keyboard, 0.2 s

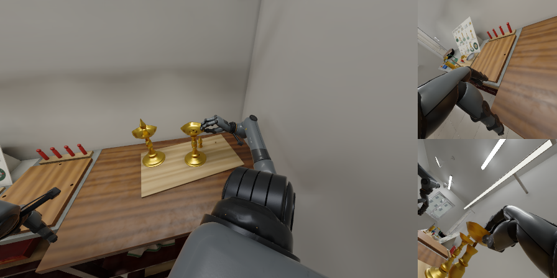R -25 397 593, -94 35 -3, -35 -93 -9, 0, tips 17 42 122, 25 59 125, 6 57 126, -14 43 56. L -496 462 164, 0 100 0, 91 0 -42, 96, tips 17 13 122, 29 -106 123, 6 -107 125, -18 -107 121. Base. Head -65 38. Camera 621, 0 61 79, 100 0 0

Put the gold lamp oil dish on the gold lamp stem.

R> f5
